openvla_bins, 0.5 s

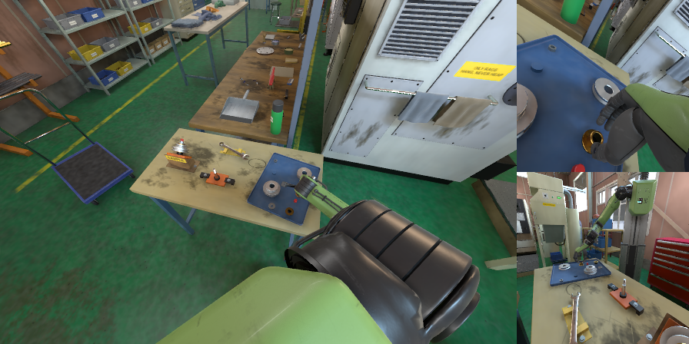R 205 91 835, 0 60 80, 43 -73 54, 27, tips 16 28 123, 23 71 125, 6 70 124, -10 40 65. Base. Head -32 54. Camera 1614, 0 -59 -80

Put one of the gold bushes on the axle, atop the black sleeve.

128 133 135 128 122 119 104 127 113 131 129 135 129 128 136 130 128 128 129 128 128 128 128 128
